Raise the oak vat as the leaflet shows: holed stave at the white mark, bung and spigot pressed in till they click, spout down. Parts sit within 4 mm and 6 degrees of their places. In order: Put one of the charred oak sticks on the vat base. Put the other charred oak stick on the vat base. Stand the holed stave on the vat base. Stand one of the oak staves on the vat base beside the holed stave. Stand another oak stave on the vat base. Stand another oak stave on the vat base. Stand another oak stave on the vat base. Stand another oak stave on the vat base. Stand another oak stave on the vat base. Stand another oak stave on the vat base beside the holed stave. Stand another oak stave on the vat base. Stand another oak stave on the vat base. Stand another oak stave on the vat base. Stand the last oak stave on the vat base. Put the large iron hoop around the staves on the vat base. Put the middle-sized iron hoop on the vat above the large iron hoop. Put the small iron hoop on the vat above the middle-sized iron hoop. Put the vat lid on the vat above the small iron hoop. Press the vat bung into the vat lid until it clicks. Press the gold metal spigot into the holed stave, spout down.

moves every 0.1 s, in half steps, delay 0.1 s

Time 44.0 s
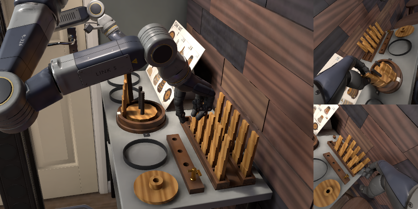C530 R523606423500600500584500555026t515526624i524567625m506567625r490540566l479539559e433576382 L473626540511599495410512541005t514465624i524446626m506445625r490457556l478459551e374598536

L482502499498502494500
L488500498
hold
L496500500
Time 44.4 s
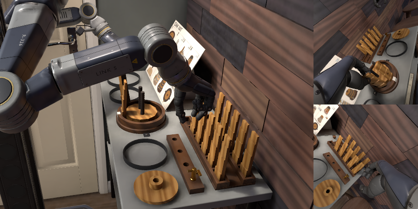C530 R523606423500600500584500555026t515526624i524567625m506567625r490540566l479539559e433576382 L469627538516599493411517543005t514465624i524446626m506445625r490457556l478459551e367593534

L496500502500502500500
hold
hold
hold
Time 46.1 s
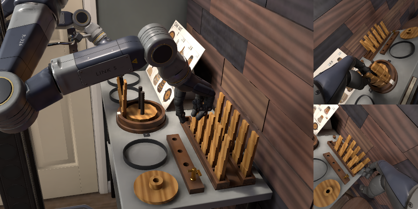C530 R523606423500600500584500555026t515526624i524567625m506567625r490540566l479539559e433576382 L467630535517598493405518525005t515464624i524446626m507444625r490457556l478459551e360585529

L524506494504500516500
L513502501
hold
hold
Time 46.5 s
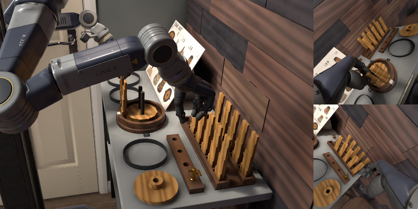C530 R523606423500600500584500555026t515526624i524567625m506567625r490540566l479539559e433576382 L471631534509600496404510525005t515464624i524446626m507444625r490457556l478459551e367592529

hold
hold
L502504499501498502500
L507508497502498506500
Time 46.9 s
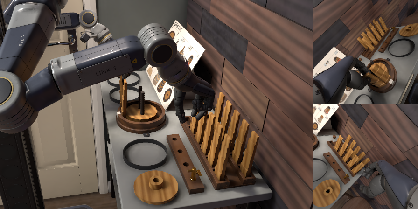C530 R523606423500600500584500555026t515526624i524567625m506567625r490540566l479539559e433576382 L470631534509600496404510525005t515464624i524446626m507444625r490457556l478459551e367592529

L512512497501498508500
L512514497501498508500
L509514496503498507500
L507510497502498506500t502486495i498508497m499506497
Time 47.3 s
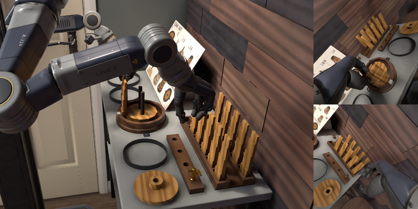C530 R523606423500600500584500555026t515526624i524567625m506567625r490540566l479539559e433576382 L473634533503600497403504524005t515464624i524446626m507444625r490457556l478459551e371595529

Lt501495499i499503499m500502499
L499502503t500501500i500499500m500499500
Lt500502500i500498500m500498500
L498500501t500503500i500497500m500497500
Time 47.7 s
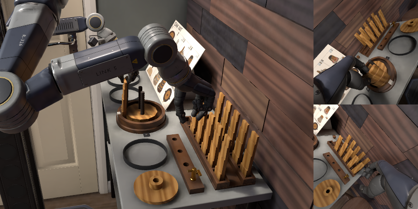C530 R523606423500600500584500555026t515526624i524567625m506567625r490540566l479539559e433576382 L474636533501600498403501523008t515466625i525444626m507443626r490457556l478459551e373597530

Lt500504500i500496500m500496500
Lt500503500i500494500m500496500r500502504l500500503
Lt500500499l500501503
Lt500499500r500502507l501502506
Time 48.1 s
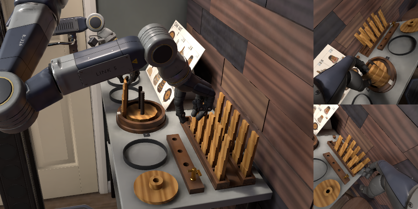C530 R523606423500600500584500555026t515526624i524567625m506567625r490540566l479539559e433576382 L474636533501600498403501523016t515470625i524439626m507439626r490458558l478459553e373597530

Li499500499r500500504l500501503
L497498503t500503500i499497499m500496500r500500502l500500503
L496488502t500504500i500496500r500500502l500500502
L498474501i500496500
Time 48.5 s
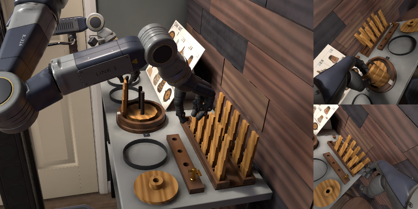C530 R523606423500600500584500555026t515526624i524567625m506567625r490540566l479539559e433576382 L474635533501600498403501523019t515470624i524436625m507436626r490459563l478460557e373597530

L500454500r500500502
L507442497r500500502l501500501
L527454491501494502500
L548474480501490502500r500501501
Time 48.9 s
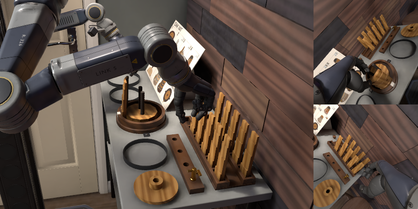C530 R523606423500600500584500555026t515526624i524567625m506567625r490540566l479539559e433576382 L475625532501600498402501522024t515473625i524434625m507434626r490459565l479460559e377599532

L572490470500486500500l500501501
L588498461500482500500
L593502458500482500500
L593502458500482500500
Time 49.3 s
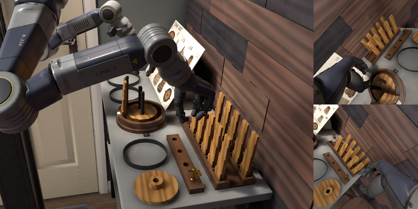C530 R523606423500600500584500555026t515526624i524567625m506567625r490540566l479539559e433576382 L492623524500600499401500511024t515473625i524434625m507434626r490460566l479461560e396608542

L592500457497480499500
L592498457497480499500
L592498457499480498500
L592500457499480498500
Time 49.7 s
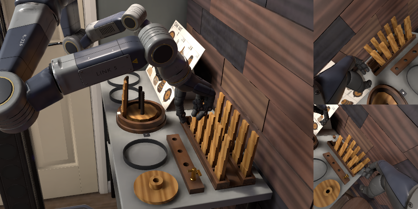C530 R523606423500600500584500555026t515526624i524567625m506567625r490540566l479539559e433576382 L514624515500600500400500496024t515473625i524434625m507434626r490460566l479461560e426608554

L592500457499482498500
L587500459498482501500
L573508467497484499500
L553518476499488498500
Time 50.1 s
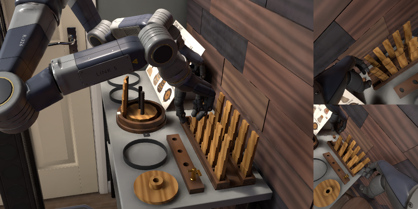C530 R523606423500600500584500555026t515526624i524567625m506567625r490540566l479539559e433576382 L534624505499600500402499481024t515473625i524434625m507434626r490460566l479461560e450599552

L528524488
L507524497
L498516501
hold
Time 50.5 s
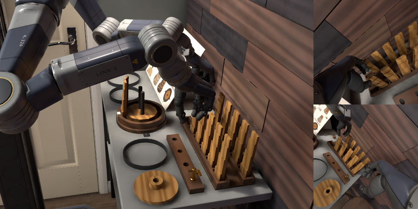C530 R523606423500600500584500555026t515526624i524567625m506567625r490540566l479539559e433576382 L540629503500600500403500477024t515473625i524434625m507434626r490460566l479461560e456595548

L496500502
hold
hold
L497506503
L497514503
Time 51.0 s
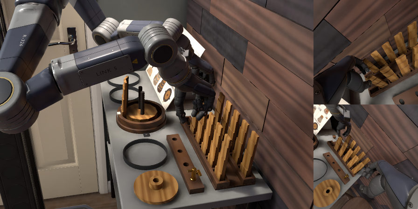C530 R523606423500600500584500555026t515526624i524567625m506567625r490540566l479539559e433576382 L540630502500600500402500478024t515473625i524434625m507434626r490460566l479461560e456596548

L495524504
L496528502t500495500i500504500m500505500
L496524502t500494500m500506500
L496516502i500505500m500506500
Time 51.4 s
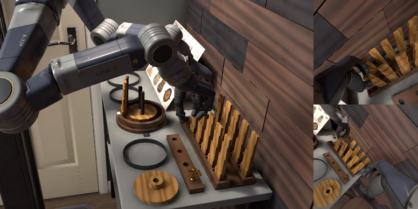C530 R523606423500600500584500555026t515526624i524567625m506567625r490540566l479539559e433576382 L540635503500600500403500478019t515470625i524436625m507437626r490460566l479461560e454597548

L496508502t500495500i500505500m500506500
Lt500495500i500505500m500506500
Lt500495500i500505500m500506500
Lt500500499i500505500m499501499
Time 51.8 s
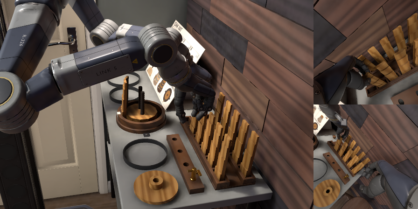C530 R523606423500600500584500555026t515526624i524567625m506567625r490540566l479539559e433576382 L540637503500600500403500478008t515465625i524442625m507443626r490460566l479461560e454597548

Lt500498499i500502500m499503499
Lt501490497i499502498m499505497r500500499l500500499
Lt502483495i499504498m500508497r500500497l501500497
L499496503t502479493i498507497m500509496
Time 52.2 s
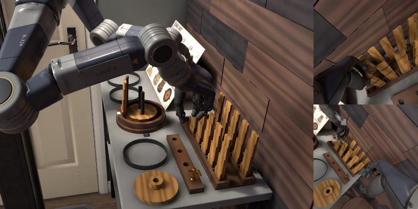C530 R523606423500600500584500555026t515526624i524567625m506567625r490540566l479539559e433576382 L540637503500600500403500478006t515465625i524443625m506445626r490460565l479461559e454597548

L499488503t502481493i498508497r500500497l501499497
L498474501t501482494i498509497m499510495r500500497l501500497
L496454502r500500497l501500498
L492442506500502500500r500500497l500500498
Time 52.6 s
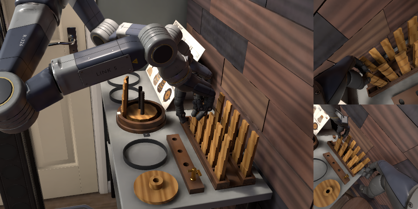C530 R523606423500600500584500555026t515526624i524567625m506567625r490540566l479539559e433576382 L540634503500600500402500478005t515463624i523443625m507445626r490460561l479461555e454597548

L479452518500510500500
L463470531500520500500r500499497l500500498
L450486541500528500500
L442496548500534500500l500499498
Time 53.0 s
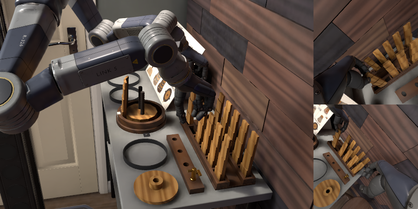C530 R523606423500600500584500555026t515526624i524567625m506567625r490540566l479539559e433576382 L534625507500600500401500488005t515463625i523443625m507445626r490460558l479461553e452598551

L441500551500536500500
L441500551500534500500i499508497r499499499l500499499
L443500550500534500500
L444500552500536500500
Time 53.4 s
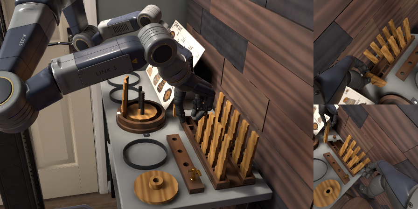C530 R523606423500600500584500555026t515526624i524567625m506567625r490540566l479539559e433576382 L522625518500600500401500515005t515463625i524443625m507445626r490459557l479460552e435605557

L445498554500536500500r500498499l500499499
L444498552501534502500
L441500551501536502500
L441500551500536500500
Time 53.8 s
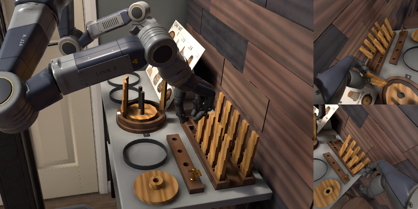C530 R523606423500600500584500555026t515526624i524567625m506567625r490540566l479539559e433576382 L510625529500600499409500541005t515463625i524443625m507445626r490457556l478459551e421609555

L440500547500536500500
L436500544502536499500
L431502542499534498500
L427504538494532496500
